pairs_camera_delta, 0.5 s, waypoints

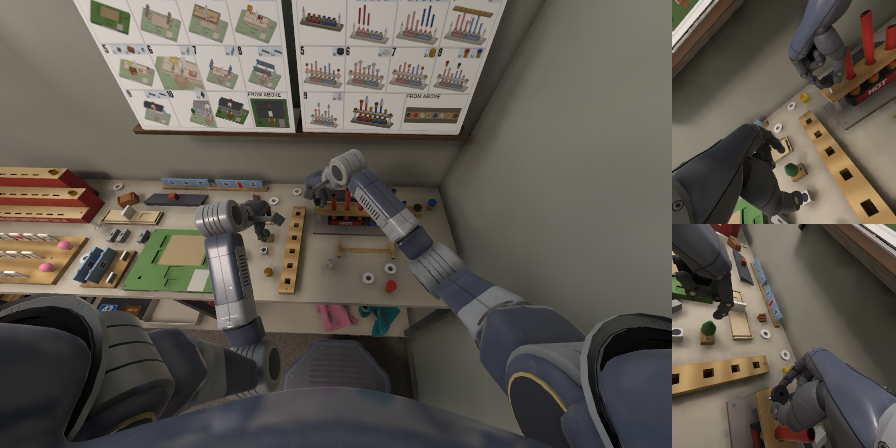R -60 -76 734, 0 56 83, -68 -61 41, 12, tips 15 26 124, 15 63 125, 7 45 63, -11 43 56, -22 42 51. L -209 11 674, 0 56 83, -2 83 -56, 39, tips 15 -9 124, 15 -84 126, 6 -43 75, -10 -40 66, -22 -40 59. Base. Camera 700, 0 -56 -83

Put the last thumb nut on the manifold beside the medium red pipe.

R: position x=+1 y=+2 z=+5 rotation rx=+0.6 ry=+0.0 rz=+0.1 grip=-12 thumb thumb_x=+2 thumb_y=+19 thumb_z=-5 index index_x=+4 index_y=-20 index_z=-7 middle middle_x=+0 middle_y=+0 middle_z=+0 ring ring_x=+0 ring_y=+0 ring_z=+0 little little_x=+0 little_y=+0 little_z=+0 | L: position x=+0 y=+0 z=+0 grip=+1 thumb thumb_x=+0 thumb_y=+0 thumb_z=+0 middle middle_x=+0 middle_y=+0 middle_z=-1 ring ring_x=+0 ring_y=+0 ring_z=+0 little little_x=+0 little_y=+0 little_z=+0 | base forward=+0 left=+0 turn_left=+0.0
